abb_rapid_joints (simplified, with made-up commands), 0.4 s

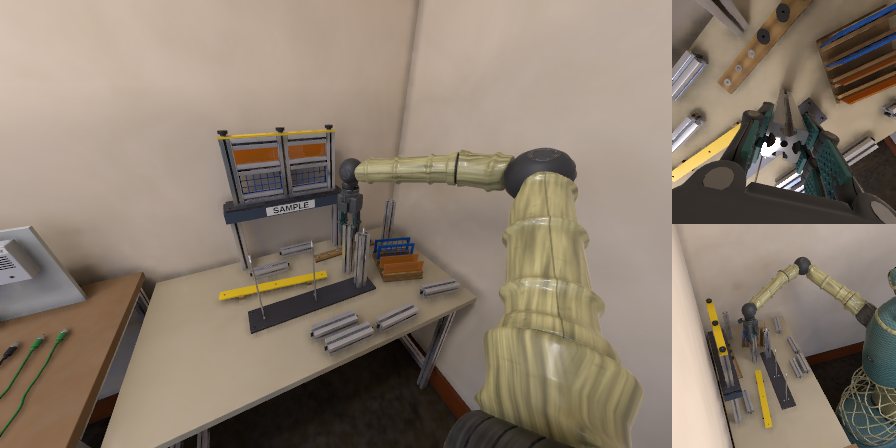R joints 132 59 43 95 110 79 -89, 749 -479 220, 0 0 -100, -91 -41 0, 38. Torso joints 555. Base. Head -31 30. Camera 128 -48 678, 74 -44 -50, -51 -86 0
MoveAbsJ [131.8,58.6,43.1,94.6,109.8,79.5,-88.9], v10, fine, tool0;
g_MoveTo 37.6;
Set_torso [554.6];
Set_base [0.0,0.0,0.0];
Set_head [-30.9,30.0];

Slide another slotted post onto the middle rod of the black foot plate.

MoveAbsJ [133.0,58.1,43.3,94.4,110.5,81.0,-88.1], v20, fine, tool0;
g_MoveTo 27.1;
